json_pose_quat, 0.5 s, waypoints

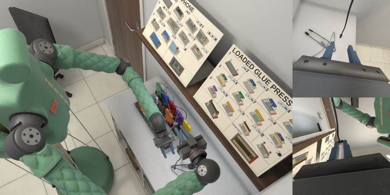R 732 -256 661, -34 92 -17, -94 -35 0, 15. L 716 -203 230, 25 -66 -71, -94 -35 0, 42. Base. Camera 578 -699 1625, 3 54 -84, 100 -9 -3
{"right": {"position": [0.732, -0.256, 0.661], "rotation": [0.367, -0.628, 0.438, 0.528], "gripper": 0.015}, "left": {"position": [0.716, -0.203, 0.230], "rotation": [0.217, 0.761, -0.525, 0.314], "gripper": 0.042}, "base": [0.000, 0.000, 0.000]}

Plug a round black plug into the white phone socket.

{"right": {"gripper": 0.000}}
